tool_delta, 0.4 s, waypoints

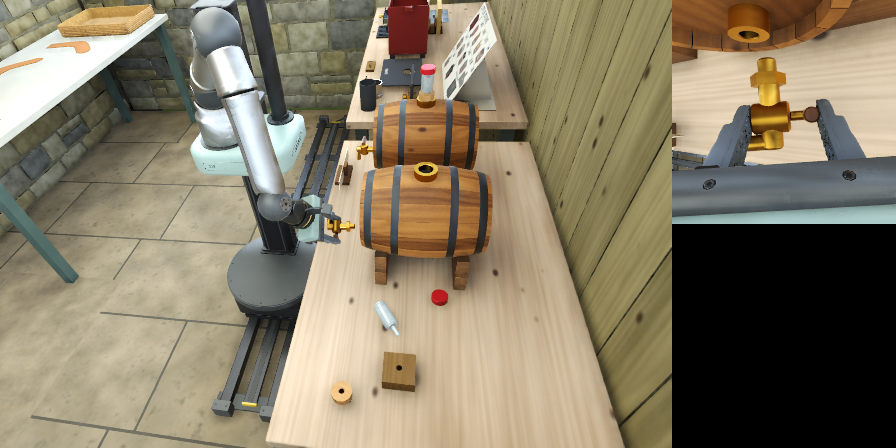R -74 756 766, 53 77 35, -7 45 -89, 53. Base. Camera 868, -7 69 72, 100 10 0

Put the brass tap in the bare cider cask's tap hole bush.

R497481507501502511492 B500500500
